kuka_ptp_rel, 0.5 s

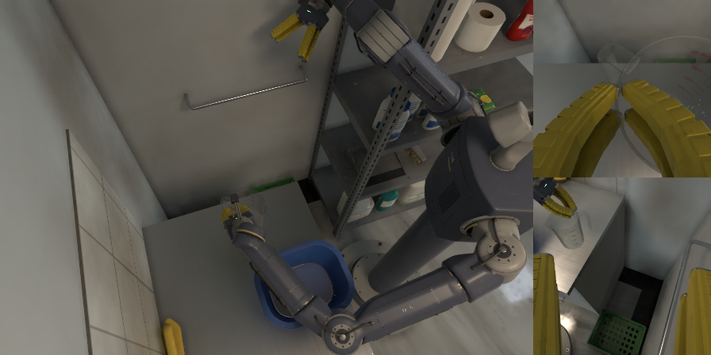R joints 134 -6 111 100 45 133 -166, 599 -406 445, 59 58 -56, 65 -75 -9, 110. L joints 70 28 -66 80 -113 66 -37, 758 36 123, 32 -65 -69, -89 -46 3, 2. Camera 629 563 1297, 1 -50 -87, -100 -5 1

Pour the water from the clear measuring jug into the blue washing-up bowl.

L: GRIP(0.0)
